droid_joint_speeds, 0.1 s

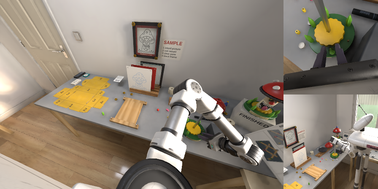R joints 7 101 119 110 107 100 -157, 618 -271 810, 54 45 -71, 64 -77 0, 25. Torso joints 619. Base. Head 17 43. Camera 250 24 1416, 70 21 -68, 29 -96 0

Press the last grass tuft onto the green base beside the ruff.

[0.02, 0.07, -0.09, 0.04, -0.10, 0.07, 0.00, 0.77, 0.001, 0.000, 0.000, 0.00, 0.00, 0.00]
